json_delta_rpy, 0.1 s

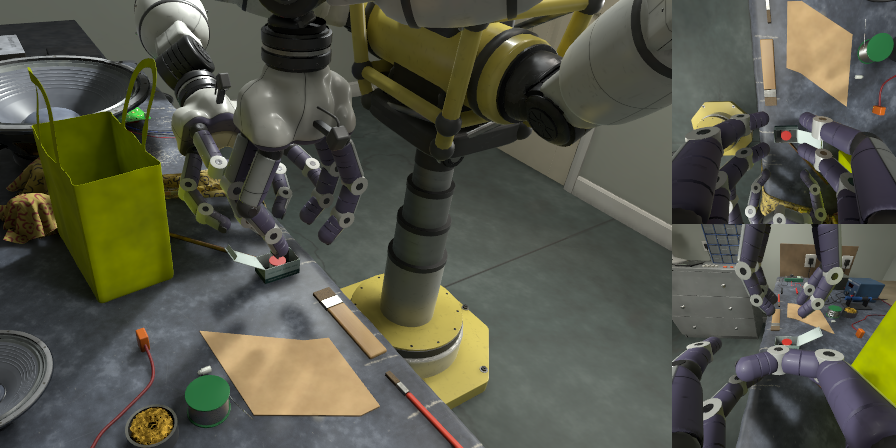R 600 241 72, -5 92 -40, 100 7 4, 56, tips 29 -117 235, 29 -36 161, -29 54 235, -29 -49 235. L 597 386 116, -1 2 -100, 100 2 -1, 49, tips 30 37 235, 29 -37 235, -29 -37 235, -29 37 235. Camera 893 975 569, -44 -70 -56, -87 48 7

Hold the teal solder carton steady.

{"right": {"position": {"x": 0.7, "y": 0.9, "z": -2.1}, "rotation": {"roll": 0.3, "pitch": 0.8, "yaw": -1.6}, "index": {"index_x": 0.0, "index_y": 0.4, "index_z": -1.8}}, "left": {"position": {"x": 1.0, "y": -4.0, "z": 0.3}, "rotation": {"roll": -0.5, "pitch": -0.2, "yaw": 0.8}}}
